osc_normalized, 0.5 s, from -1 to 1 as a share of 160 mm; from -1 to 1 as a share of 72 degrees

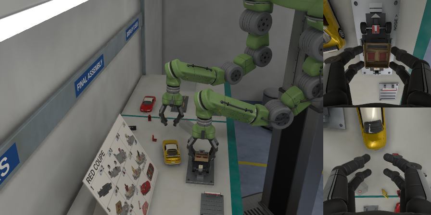R 520 -160 116, 8 2 -100, 91 -41 6, 26, tips 18 -21 146, 18 21 147, -18 21 147, -18 -21 147. L 479 79 74, -1 -2 -100, -85 53 0, 54, tips 18 35 147, 18 -35 147, -18 -35 147, -18 35 147. Base. Camera 1076 1126 875, -33 -83 -44, -93 37 0

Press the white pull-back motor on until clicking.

[0.064, -0.606, 0.022, 0.028, -0.090, -0.409, 0.59, 0.000, 0.000, 0.000, 0.000, 0.000, 0.000, 0.000, 0.000, 0.000, 0.000, 0.000, 0.000, 0.002, -0.018, -0.039, 0.000, 0.001, 0.016, 0.19, 0.000, 0.000, 0.000, 0.000, 0.000, 0.000, 0.000, 0.000, 0.000, 0.000, 0.000, 0.000, 0.000, 0.000, 0.000]
